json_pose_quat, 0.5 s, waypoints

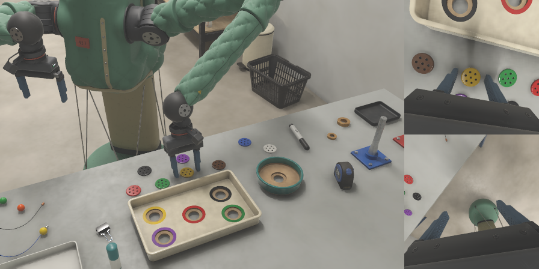R 637 73 228, 0 0 -100, 0 -100 0, 110. L 651 500 16, 21 15 -97, 57 -82 0, 61. Camera 1531 729 852, -78 -16 -61, -20 98 -1
{"right": {"position": [0.637, 0.073, 0.228], "rotation": [0.001, 1.000, 0.000, -0.001], "gripper": 0.110}, "left": {"position": [0.651, 0.500, 0.016], "rotation": [0.038, -0.946, -0.298, -0.124], "gripper": 0.061}}

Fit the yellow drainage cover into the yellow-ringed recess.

{"right": {"position": [0.638, 0.073, 0.228], "rotation": [0.000, 1.000, 0.000, 0.000]}, "left": {"position": [0.651, 0.501, 0.016], "rotation": [0.039, -0.945, -0.299, -0.123], "gripper": 0.039}}
